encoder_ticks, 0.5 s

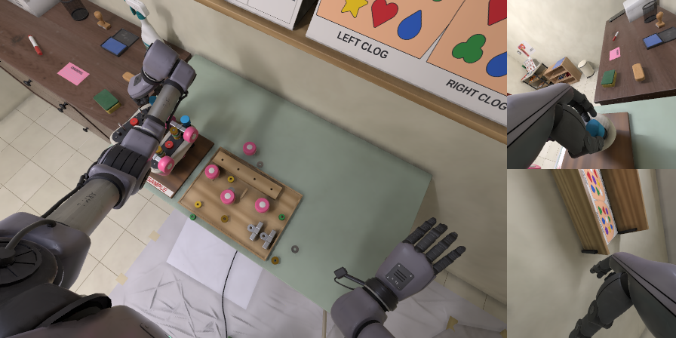R joints -26 0 136 123 21 -151, 444 -255 299, 75 -49 -44, 58 16 80, 96, tips 15 -12 123, 26 105 124, 5 106 125, -16 106 122, -40 102 103. L joints 29 27 58 -12 -100 105, 463 608 163, 2 -1 -100, 52 -85 2, 35, tips 15 -22 124, 23 -72 125, 5 -72 125, -11 -40 65, -27 -37 59. Torso joints 602. Base. Head 33 69. Camera 207 30 869, 30 20 -93, 54 -84 0
1747,2050,3595,3449,2285,330,96,15,-12,123,26,105,124,5,106,125,-16,106,122,-40,102,103,2382,2353,2708,1914,910,3238,35,15,-22,124,23,-72,125,5,-72,125,-11,-40,65,-27,-37,59,602,0,0,2048,2423,2831

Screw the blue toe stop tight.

1748,2052,3595,3452,2286,330,96,15,-12,123,26,105,124,5,106,125,-16,106,122,-40,102,103,2469,2339,2570,1907,875,3365,35,15,-21,124,22,-72,125,5,-72,125,-12,-40,66,-27,-37,59,602,0,0,2048,2421,2830
